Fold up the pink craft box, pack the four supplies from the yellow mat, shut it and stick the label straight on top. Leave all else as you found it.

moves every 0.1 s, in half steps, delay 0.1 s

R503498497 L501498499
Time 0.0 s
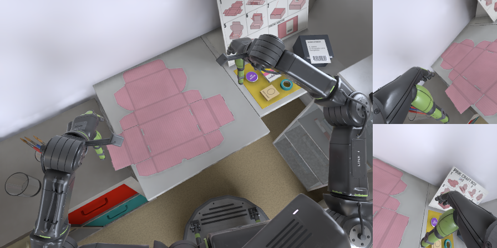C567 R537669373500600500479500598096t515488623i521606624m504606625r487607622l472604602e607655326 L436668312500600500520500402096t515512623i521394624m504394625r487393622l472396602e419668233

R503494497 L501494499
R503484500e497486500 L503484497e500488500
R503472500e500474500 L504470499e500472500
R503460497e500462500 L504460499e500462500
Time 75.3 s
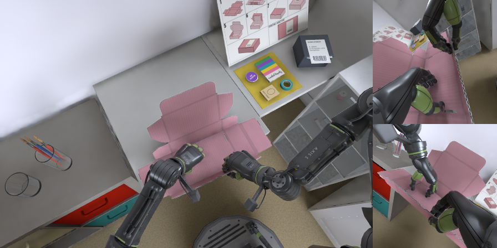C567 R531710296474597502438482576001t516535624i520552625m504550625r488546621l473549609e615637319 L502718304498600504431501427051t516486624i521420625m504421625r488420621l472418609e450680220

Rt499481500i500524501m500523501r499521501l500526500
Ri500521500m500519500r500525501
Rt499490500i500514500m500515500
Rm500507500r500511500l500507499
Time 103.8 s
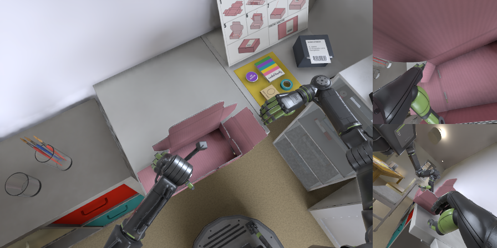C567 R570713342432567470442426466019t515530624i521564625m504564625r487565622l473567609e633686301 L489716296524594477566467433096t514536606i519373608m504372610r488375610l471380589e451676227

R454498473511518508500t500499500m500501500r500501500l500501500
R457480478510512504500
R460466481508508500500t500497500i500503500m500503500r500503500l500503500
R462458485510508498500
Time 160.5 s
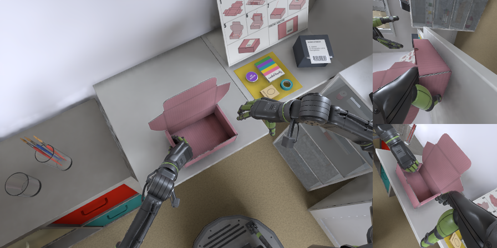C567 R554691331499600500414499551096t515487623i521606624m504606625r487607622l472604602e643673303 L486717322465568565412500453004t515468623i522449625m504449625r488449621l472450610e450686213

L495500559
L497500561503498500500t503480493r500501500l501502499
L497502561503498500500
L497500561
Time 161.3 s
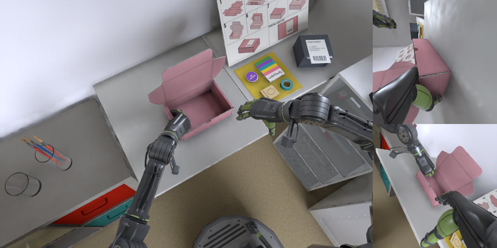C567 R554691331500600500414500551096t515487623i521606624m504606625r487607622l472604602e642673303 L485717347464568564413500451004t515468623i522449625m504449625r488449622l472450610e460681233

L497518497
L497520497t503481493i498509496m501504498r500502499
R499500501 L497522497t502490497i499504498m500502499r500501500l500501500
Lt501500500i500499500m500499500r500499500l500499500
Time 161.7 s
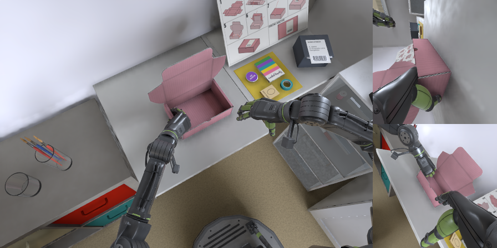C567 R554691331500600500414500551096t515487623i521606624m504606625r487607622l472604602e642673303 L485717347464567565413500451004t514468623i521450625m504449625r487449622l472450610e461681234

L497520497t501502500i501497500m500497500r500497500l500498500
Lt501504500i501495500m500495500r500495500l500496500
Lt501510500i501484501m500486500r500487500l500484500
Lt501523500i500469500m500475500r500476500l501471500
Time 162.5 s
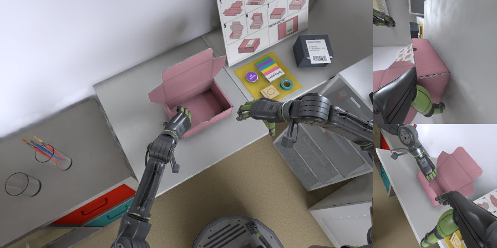C567 R554691331500600500414500551096t515487623i521606624m504606625r487607622l472604602e642673303 L485718347464568564413500451055t515489624i521417624m504422625r487423622l472420610e461681234

L496508496i500505502
L496498496i501512503
L494488497i501513503
L496480496
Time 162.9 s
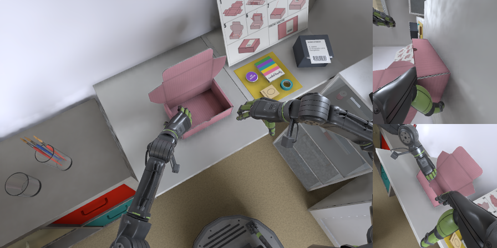C567 R554691331500600500414500551096t515487623i521606624m504606625r487607622l472604602e642674303 L485718347464569563413500451054t515486624i521413624m504421625r487420622l473418609e461681234

L499468496
L499460496
L501448493
L507440487t500499500i500501500m500501500r500501500l500501500
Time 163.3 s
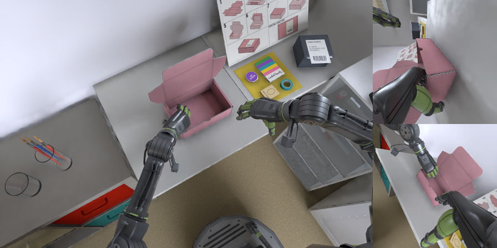C567 R554691331500600500414500551096t515487623i521606624m504606625r487607622l472604602e643673303 L484712347464567564413500451051t515486624i521420625m504421625r487420622l473418609e459679233

L505438477497496494500t500496500i500505500m500504500r500505500l500505500
L497442466494488486500
L486454454488480475500t500496500i500505500m500504500r500505500l500505500
L476468444482470464500t500496500i500504500m500504500r500504500l500504500
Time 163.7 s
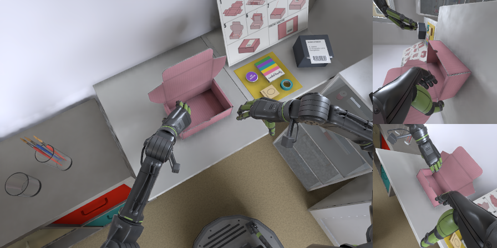C567 R554691331500600500414500551096t515487623i521606624m504606625r487607622l472604602e643673303 L485700342464570562415503448045t515484624i521424625m504424625r487424622l473422609e455676232

L472480437479466458500t500496500
L471482435478464454500t500499500i500501500m500499500r500501500
L468482436478464454500t500494499i500504499m500501500
L466484437477464455500t500501500i500501500m500499500
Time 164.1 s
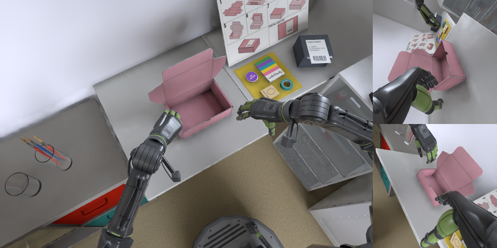C567 R554691331500600500414500551096t515487623i521606624m504606625r487607622l472604602e643673303 L480695329476587543433517427037t515480624i521428625m504427625r487428622l472425609e449676224

L465484436477464455500t501492499i500504500m500503500
L466484434478464454500t500500501i500499500m500499500
L466484434479462455500t501491499i500504500m500502500
L466486434477462455500t499503500i500498500m500500501
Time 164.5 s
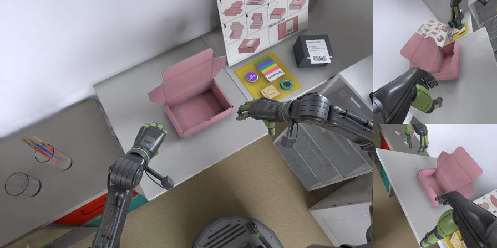C567 R554691331500600500414500551096t515487623i521606624m504606625r487607622l472604602e643673303 L472692312504598522467522408031t515475624i521430625m504427625r487428622l472426609e443677210

L465486436477464455500t500503500m500501500
L465486436477464455500
L465488433478464454500t500503501
L468488433479464455500
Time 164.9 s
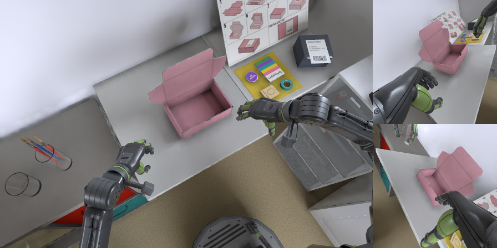C567 R554691331500600500414500551096t515487623i521606624m504606625r487607622l472604602e643673303 L466689297533594510500511401034t515477624i521429625m504428625r487428622l472426609e440676197

L476490450484474468500e488486452
L488494478491488486500
hold
hold
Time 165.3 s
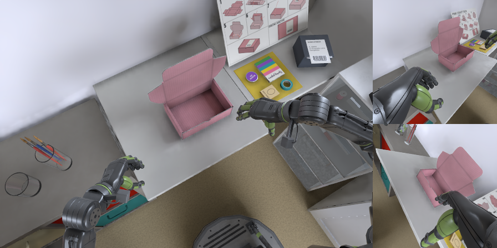C567 R553691331500600500414500551096t515487623i521606624m504606625r487607622l472604602e643673303 L462687288550586508517499401035t515479625i521429625m504428625r487428622l472426609e438675190

hold
hold
hold
R503496497 L501498496
hold
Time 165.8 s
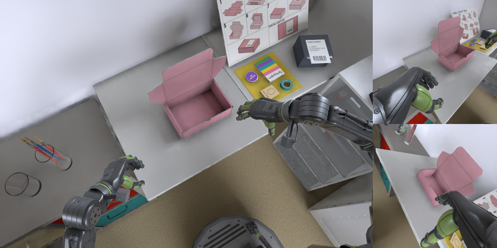C567 R554691331500600500414500551096t515487623i521606624m504606625r487607622l472604602e643673303 L462687289549587508517499401035t515479625i521429625m504428625r487428622l472426609e438675190

L500498497
hold
hold
B501499500
B508494500
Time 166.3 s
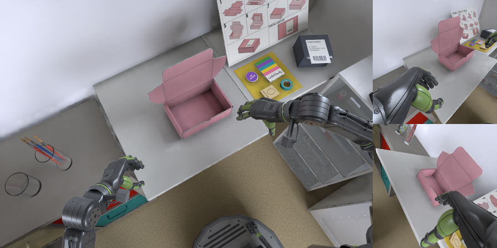C567 R554691331500600500414500551096t515487623i521606624m504606625r487607622l472604602e643673303 L462687288549587508517499401035t515479625i521429625m504428625r487428622l472426609e438675190

B519484499
B530475498
B538468498
B541465498
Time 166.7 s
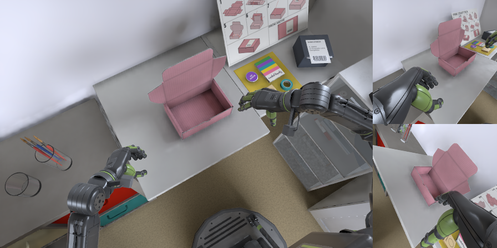C567 R557691346500600501414500551096t515487623i521606624m504606625r487607622l472604602e646673318 L465687304549587508516500401035t515479625i521429625m504428625r487428622l472426609e441675207

B539467499
B533472499
L498496487 B523480499
B511491499
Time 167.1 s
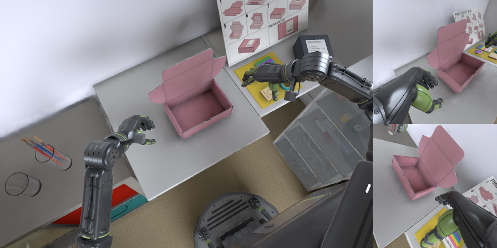C567 R561692366500600500414500552096t515487623i521606624m504606625r487607622l472604602e650673336 L469688325549587507516499401035t515478625i521429625m504428625r487428622l472426609e444674225

hold
hold
hold
hold
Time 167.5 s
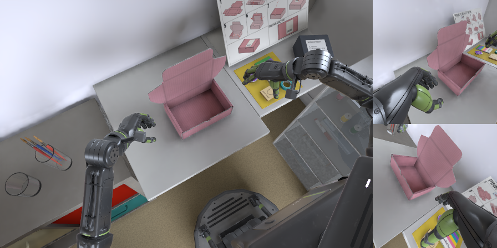C567 R561690365500600501414499552096t515487623i521606624m504606625r487607622l472604602e650673337 L469687323549587508516500401035t515478625i521429625m504428625r487428622l472426609e444674226

hold
hold
hold
hold
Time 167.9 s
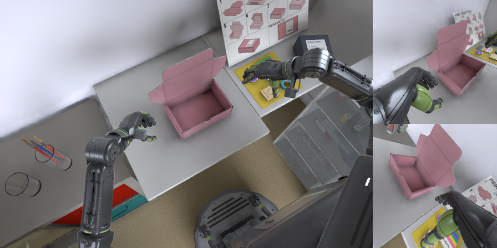C567 R561691366500600500414500552096t515487623i521606624m504606625r487607622l472604602e650673337 L469687325549587507516499401035t515478625i521429625m504428625r487428622l472426609e444675226

hold
hold
hold
Ri501500500r500487501l501497502
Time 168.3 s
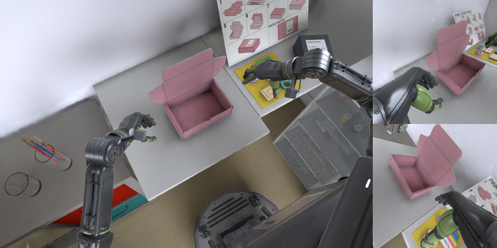C567 R561691366500600500414500552096t515487623i521606624m504606625r487607622l472604602e650673337 L469687324549587507516499401035t515478625i521429625m504428625r487428622l472426609e444675226

Ri502500500m501500500r500460494l503473507
Rm502500500r502438468l506444494
Ri502501500r503448450l507439465
Rr502474452l505462454
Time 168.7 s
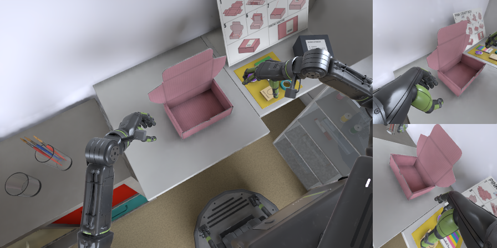C567 R561691366500600500414500552096t515487623i523604625m505606625r488553605l476562606e650673337 L469687324549587507516499401035t515478625i521429625m504428625r487428622l472426609e444675226

Rl501490464
Rr500500491l500501487
Rt500502501i500497501m500497500r500500497l500501494
R520508511500514500500t500512501i500486501m500488500
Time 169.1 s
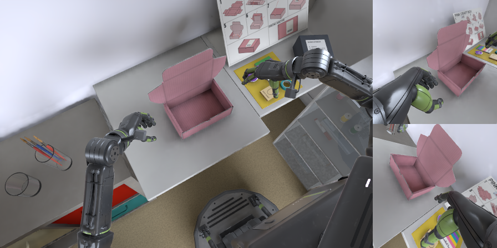C567 R561691366500600500414500552096t515487623i524606624m506606625r490540567l478539563e650673337 L469687324549587507516499401035t515478625i521429625m504428625r487428622l472426609e444675226

R549522530500534500500i500486501m500488500
R564532540500546500500t500514501i500489500m500488500
R564532540500548500500t500504501i500501500m500498500
R554536533499540499500t500502500i500499500m500499500
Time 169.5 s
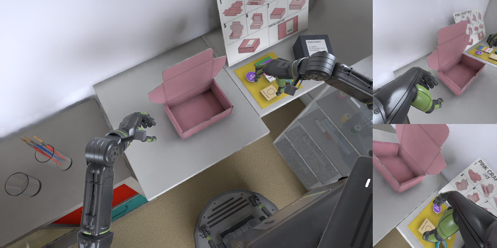C567 R573697374500600500434500575074t515502625i524591626m506592625r490540566l478539560e658672332 L469687324549587507516499401035t515478625i521429625m504428625r487428622l472426609e444675226

R540538525499530499500t500504500i500498500m500498500
R523544514501518499500t500511500i500493500m500494500r500501498l500501498
R510546504t501517500i500492500m500491500r500500497l501500497
R503532497t500500499i500500499m500499500r500500501l501500500
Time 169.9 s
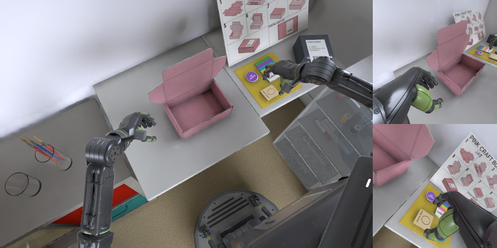C567 R579706378500600499446501584065t515508625i524588626m506589625r490540565l478539559e661672329 L469687324549587507516499401035t515478625i521429625m504428625r487428622l472426609e444675226

R500512497500500500500t500493499i500502499r500500502
Ri500504500l500500502
Rt500495500
hold
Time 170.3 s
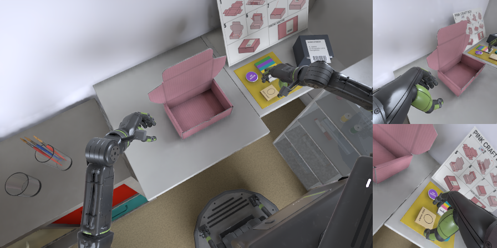C567 R579709378501600499446501584070t515504624i524589625m506589625r490540566l479539560e662673328 L469687324549587507516499401035t515478625i521429625m504428625r487428622l472426609e444675226

hold
hold
R500496500
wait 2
R500514500
R500530500t500506500i500495500m500495500
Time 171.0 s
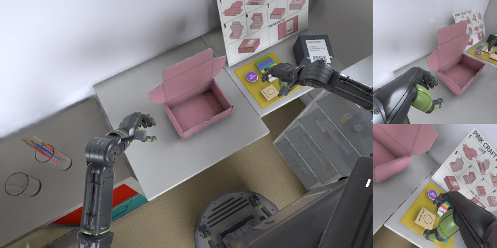C567 R579709378500600499446501584070t515504624i524589625m506589625r490540566l479539560e661674328 L469687324549587507516499401035t515478625i521429625m504428625r487428622l472426609e444675226

R501532499
R501528499m500495500
R501522499t500505500i500495500m500495500
R501518499t500505500i500495500m500495500
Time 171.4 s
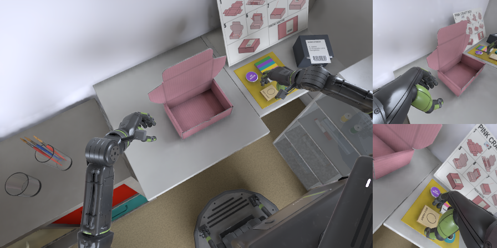C567 R579716378501600499446501584060t515510624i524585625m506585625r490540566l479539560e662676327 L469687324549587507516499401035t515478625i521429625m504428625r487428622l472426609e444675226

R501510499i500495500m500495500
R501504499t500504500i500495500m500495500
Rt500498500i500495500m500495500
R500500497i500495500m500495500
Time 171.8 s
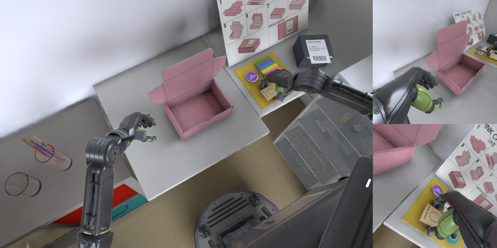C567 R579719378501600499446501584050t515514624i524579625m506579625r490540566l479539560e662677326 L469687324549587507516499401035t515478625i521429625m504428625r487428622l472426609e444675226

R500502497i500495500m501500500
Ri500495500
Ri500494500m500502500
hold
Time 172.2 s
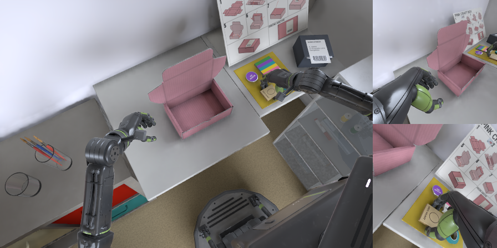C567 R579719378500600500446500584050t515511624i524576626m507577625r490540566l479539560e662677326 L469687324549587507516499401035t515478625i521429625m504428625r487428622l472426609e444675226

Ri500493500
Rt500505500i500497499m500498500
Rt500512499i499494498m500495499r500500498l500500498
Rt501519498i499491498m500492498r500500497l501500497
Rt501518498i499489498m500493498
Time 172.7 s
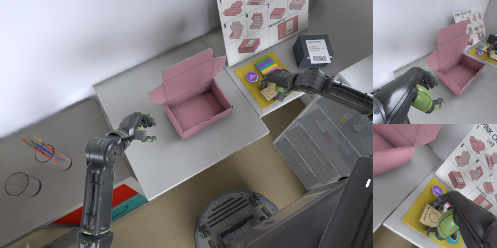C567 R579719378500600500446500584047t515513624i524574626m506576625r490540566l478539559e662677326 L469687324549587507516499401035t515478625i521429625m504428625r487428622l472426609e444675226

Rt502518498i499487498m500492498r500500497l501501497
Rr500500497
R501494499l501500498
R500466497r500500497l500500498
